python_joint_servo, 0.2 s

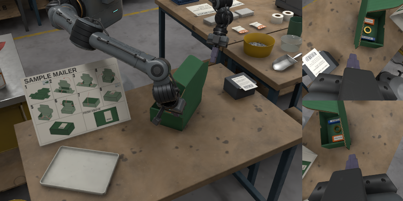R joints 102 33 -128 53 -52 57 29, 633 -286 189, -5 54 -84, 100 9 0, 0. L joints 88 40 -93 79 -62 23 49, 593 155 188, 5 -55 -83, -100 -9 0, 0. Torso joints 420. Base. Camera 1081 -1152 1002, -43 66 -61, 85 53 -2
right.servo_j([1.779, 0.573, -2.238, 0.933, -0.913, 0.997, 0.506])
right.gripper.move(0.000)
left.servo_j([1.544, 0.704, -1.621, 1.379, -1.075, 0.404, 0.855])
left.gripper.move(0.000)
torso.move(0.420)
base.move(0.000, 0.000, 0.000)

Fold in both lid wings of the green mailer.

right.servo_j([1.784, 0.606, -2.194, 1.009, -0.924, 0.937, 0.529])
left.servo_j([1.540, 0.693, -1.610, 1.411, -1.073, 0.370, 0.888])
